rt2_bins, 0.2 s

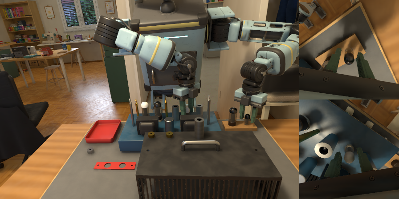R 366 66 293, 0 0 -100, -69 72 0, 37. L 345 322 240, 0 0 -100, 71 70 0, 37. Base. Camera 1102 20 691, -90 -14 -41, -11 99 -9

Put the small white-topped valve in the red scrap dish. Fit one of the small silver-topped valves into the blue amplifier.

0 128 128 128 128 128 128 170 128 128 127 128 128 128 169 128 128 128
